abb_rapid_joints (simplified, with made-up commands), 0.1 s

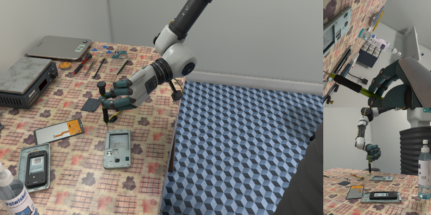R joints -54 72 76 -119 -51 115, 295 -571 131, 77 -60 -22, 62 79 1, 4, tips 15 37 124, 24 56 125, 6 57 125, -10 37 58, -21 40 53. Torso joints 401. Camera 508 -36 577, -45 -62 -65, -82 58 1
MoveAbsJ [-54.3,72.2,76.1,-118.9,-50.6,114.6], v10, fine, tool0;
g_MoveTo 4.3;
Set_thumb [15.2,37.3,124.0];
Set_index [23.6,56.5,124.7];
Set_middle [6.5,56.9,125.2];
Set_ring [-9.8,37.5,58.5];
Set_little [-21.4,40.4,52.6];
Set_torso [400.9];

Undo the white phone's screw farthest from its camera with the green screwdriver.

MoveAbsJ [-51.5,64.7,84.9,-95.7,-45.0,89.8], v1000, fine, tool0;
g_MoveTo 0.0;
Set_thumb [18.1,64.3,112.0];
Set_index [21.3,43.9,120.1];
Set_middle [5.2,42.2,117.4];
Set_ring [-9.9,37.4,58.3];
Set_little [-21.1,40.5,52.6];
